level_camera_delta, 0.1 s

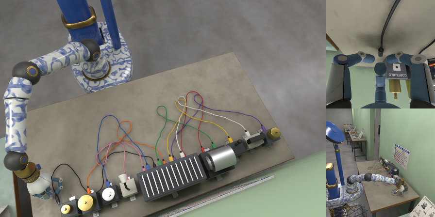R -435 1051 41, 28 84 -46, 96 -26 9, 28, tips 0 -23 132, 20 11 133, 18 -11 95. Base. Camera 1086, 2 92 40, 100 -2 0

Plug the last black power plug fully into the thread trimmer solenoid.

R502503496500499500499t500500500i500500500m500500500 B500500500
